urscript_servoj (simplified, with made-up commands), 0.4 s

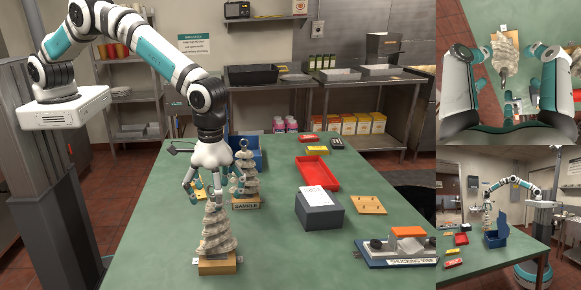R joints 35 57 65 0 59 -64, 617 -395 224, 0 1 -100, 88 47 0, 95, tips 0 -56 147, 53 -17 147, 32 45 147, -32 45 147, -53 -17 147. Torso joints 888. Base. Camera 654 -1022 633, -3 91 -41, 100 1 -5
servoj([0.6188, 0.9937, 1.1272, 0.0041, 1.0240, -1.1109])
rq_move(102)
set_thumb([0.000, -0.056, 0.147])
set_index([0.053, -0.017, 0.147])
set_middle([0.032, 0.045, 0.147])
set_ring([-0.032, 0.045, 0.147])
set_little([-0.053, -0.017, 0.147])
set_torso([0.888])
set_base([0.000, 0.000, 0.0000])

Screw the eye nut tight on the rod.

servoj([0.5892, 0.9740, 1.1580, 0.0038, 1.0141, -1.1594])
rq_move(101)
set_index([0.053, -0.018, 0.147])
set_middle([0.033, 0.046, 0.147])
set_ring([-0.033, 0.045, 0.147])
